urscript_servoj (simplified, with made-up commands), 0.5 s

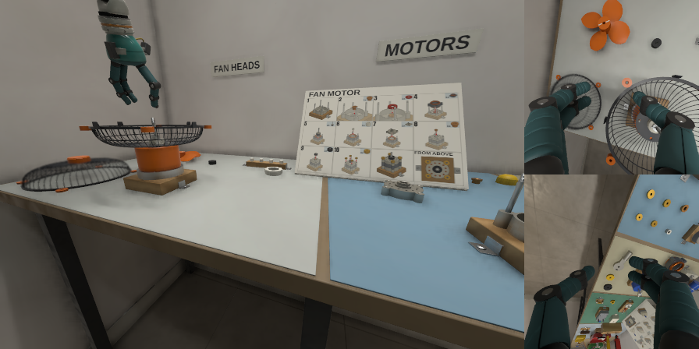R joints 65 136 -38 126 112 -70 -7, 371 -449 209, 24 -16 -96, 84 53 12, 48, tips 0 -33 145, 12 32 147, -12 32 147. L joints 60 109 -27 87 -90 84 -69, 492 600 220, 29 25 -92, 29 -94 -17, 60, tips 0 39 145, 12 -38 147, -12 -38 147. Torso joints 408. Base. Head 28 17. Camera 181 45 162, 84 45 -29, 47 -88 0
right: servoj([1.1349, 2.3665, -0.6554, 2.1925, 1.9536, -1.2189, -0.1187])
right: rq_move(159)
right: set_thumb([0.000, -0.033, 0.145])
right: set_index([0.012, 0.032, 0.147])
right: set_middle([-0.012, 0.032, 0.147])
left: servoj([1.0487, 1.9025, -0.4640, 1.5225, -1.5640, 1.4708, -1.2046])
left: rq_move(134)
left: set_thumb([0.000, 0.039, 0.145])
left: set_index([0.012, -0.038, 0.147])
left: set_middle([-0.012, -0.038, 0.147])
set_torso([0.408])
set_base([0.000, 0.000, 0.0000])
set_head([0.4922, 0.2948])

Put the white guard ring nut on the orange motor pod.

right: servoj([1.1325, 2.3630, -0.6573, 2.1890, 1.9519, -1.2181, -0.1207])
left: servoj([1.0529, 1.8949, -0.4618, 1.5221, -1.5722, 1.4779, -1.2023])
left: set_thumb([0.000, 0.040, 0.145])
left: set_index([0.012, -0.038, 0.146])
left: set_middle([-0.012, -0.038, 0.146])
set_base([0.012, -0.057, 0.1436])
